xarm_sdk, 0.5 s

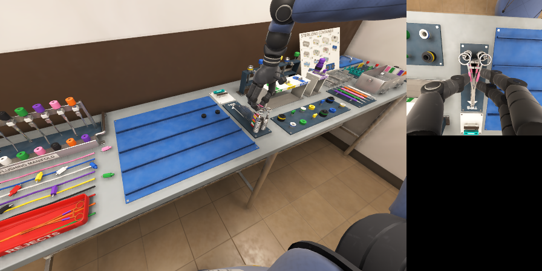R 678 -420 125, -1 1 -100, -18 98 2, 14, tips 0 -19 176, 15 20 178, -15 14 178. Base. Head -14 44. Camera 135 -27 538, 69 -17 -70, -24 -97 0
arm.set_servo_cartesian([677.9, -420.1, 124.9, 179.1, -0.1, -169.4])
arm.set_gripper_position(80)
arm.move_thumb(0.0, -19.3, 176.2)
arm.move_index(15.2, 20.3, 178.0)
arm.move_middle(-15.2, 14.5, 177.8)
base.move(0.0, 0.0, 0.0)
head.move(-14.1, 44.1)

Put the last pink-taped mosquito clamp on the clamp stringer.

arm.set_servo_cartesian([677.3, -420.4, 98.6, 179.3, 0.3, -169.4])
arm.set_gripper_position(2)
arm.move_thumb(0.0, -10.0, 173.0)
arm.move_index(15.2, 13.0, 175.3)
arm.move_middle(-15.2, 7.8, 175.2)
head.move(-14.0, 44.2)
